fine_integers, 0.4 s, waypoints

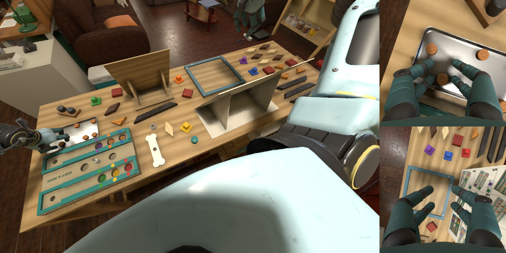R 543 -531 292, 6 -34 -94, -98 -17 0, 32, tips 19 -24 131, 19 24 131, -19 24 131, -19 -24 131. L 584 391 27, 41 11 -91, 26 -97 0, 32, tips 19 24 131, 19 -24 131, -19 -24 131, -19 24 131. Base. Camera 112 -31 558, 43 -23 -88, -47 -88 0
54320,-53098,29192,22150,-18598,3964,3236,1857,-2449,13112,1857,2407,13102,-1857,2410,13103,-1857,-2410,13104,58444,39126,2694,-29828,-3953,-6646,3165,1855,2404,13126,1857,-2382,13103,-1857,-2449,13088,-1857,2439,13066,0,0,0

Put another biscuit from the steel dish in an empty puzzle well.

54361,-53073,29176,22155,-18603,3951,3280,1857,-2497,13089,1857,2441,13110,-1857,2444,13110,-1857,-2444,13111,58387,39138,2460,-29830,-3962,-6646,931,1855,1204,13126,1857,-1182,13103,-1857,-1249,13085,-1857,1222,13103,-4,-12,-3
